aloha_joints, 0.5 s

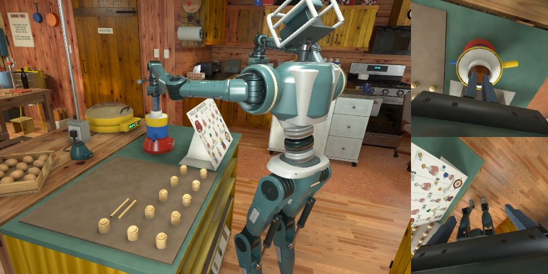R joints 120 37 -93 106 -63 98 -110, 396 -131 376, 0 0 -100, 0 -100 0, 110. L joints 84 39 -67 51 -106 102 49, 596 380 234, 0 0 -100, 63 -77 0, 12. Torso joints 483. Base. Camera -599 882 566, 77 -53 -36, -56 -83 3
[1.458, 0.679, -1.162, 0.891, -1.857, 1.774, 0.851, 0.11, 2.086, 0.654, -1.625, 1.846, -1.105, 1.707, -1.928, 1.00, 0.483, 0.000, 0.000, 0.000]

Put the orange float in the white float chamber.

[1.458, 0.680, -1.162, 0.892, -1.857, 1.773, 0.851, 0.22, 2.086, 0.654, -1.625, 1.846, -1.105, 1.707, -1.928, 1.00, 0.483, 0.000, 0.000, 0.000]
